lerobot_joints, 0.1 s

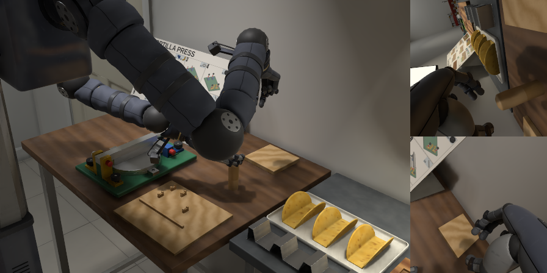R joints 20 48 -22 115 48 -71 10, 508 -250 224, 0 0 -100, 91 42 0, 32, tips 15 23 124, 24 70 125, 6 70 125, -10 40 66, -21 39 60. L joints 24 -3 -79 79 -30 -28 -17, 422 -255 109, 88 -22 -42, 24 97 0, 46, tips 15 -16 124, 24 -78 125, 6 -77 125, -10 -40 66, -21 -39 59. Torso joints 919. Base. Camera -333 -988 699, 59 66 -46, 75 -67 0
{"right_j1.pos": 19.8, "right_j2.pos": 48.0, "right_j3.pos": -22.1, "right_j4.pos": 115.0, "right_j5.pos": 48.4, "right_j6.pos": -71.5, "right_j7.pos": 9.9, "right_grip.pos": 33, "right_thumb_x.pos": 14.5, "right_thumb_y.pos": 23.4, "right_thumb_z.pos": 124.1, "right_index_x.pos": 24.2, "right_index_y.pos": 70.0, "right_index_z.pos": 125.1, "right_middle_x.pos": 6.1, "right_middle_y.pos": 70.4, "right_middle_z.pos": 125.1, "right_ring_x.pos": -9.8, "right_ring_y.pos": 40.2, "right_ring_z.pos": 65.8, "right_little_x.pos": -21.4, "right_little_y.pos": 38.7, "right_little_z.pos": 59.9, "left_j1.pos": 23.8, "left_j2.pos": -3.4, "left_j3.pos": -79.4, "left_j4.pos": 78.7, "left_j5.pos": -29.8, "left_j6.pos": -28.4, "left_j7.pos": -16.9, "left_grip.pos": 48, "left_thumb_x.pos": 15.1, "left_thumb_y.pos": -16.4, "left_thumb_z.pos": 124.1, "left_index_x.pos": 23.9, "left_index_y.pos": -77.7, "left_index_z.pos": 125.1, "left_middle_x.pos": 6.1, "left_middle_y.pos": -77.5, "left_middle_z.pos": 125.1, "left_ring_x.pos": -10.3, "left_ring_y.pos": -40.0, "left_ring_z.pos": 66.0, "left_little_x.pos": -21.3, "left_little_y.pos": -39.5, "left_little_z.pos": 59.0, "t1.pos": 919.3, "forward.pos": 0.0, "left.pos": 0.0, "turn_left.pos": 0.0}

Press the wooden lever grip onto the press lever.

{"right_j1.pos": 19.9, "right_j2.pos": 48.0, "right_j3.pos": -22.1, "right_j4.pos": 115.0, "right_j5.pos": 48.4, "right_j6.pos": -71.5, "right_j7.pos": 9.9, "right_grip.pos": 33, "right_thumb_x.pos": 13.9, "right_thumb_y.pos": 23.2, "right_thumb_z.pos": 124.3, "right_index_x.pos": 24.2, "right_index_y.pos": 69.9, "right_index_z.pos": 125.1, "right_middle_x.pos": 6.1, "right_middle_y.pos": 70.3, "right_middle_z.pos": 125.1, "right_ring_x.pos": -9.9, "right_ring_y.pos": 40.2, "right_ring_z.pos": 65.6, "right_little_x.pos": -21.1, "right_little_y.pos": 38.6, "right_little_z.pos": 60.0, "left_j1.pos": 23.4, "left_j2.pos": -3.5, "left_j3.pos": -79.2, "left_j4.pos": 78.2, "left_j5.pos": -30.3, "left_j6.pos": -27.9, "left_j7.pos": -16.7, "left_grip.pos": 48, "left_thumb_x.pos": 15.0, "left_thumb_y.pos": -16.5, "left_thumb_z.pos": 124.1, "left_index_x.pos": 23.9, "left_index_y.pos": -77.8, "left_index_z.pos": 125.1, "left_middle_x.pos": 6.5, "left_middle_y.pos": -77.3, "left_middle_z.pos": 125.1, "left_ring_x.pos": -10.3, "left_ring_y.pos": -39.9, "left_ring_z.pos": 66.0, "left_little_x.pos": -21.0, "left_little_y.pos": -39.5, "left_little_z.pos": 58.9, "t1.pos": 919.3, "forward.pos": 0.1, "left.pos": 0.0, "turn_left.pos": 0.0}
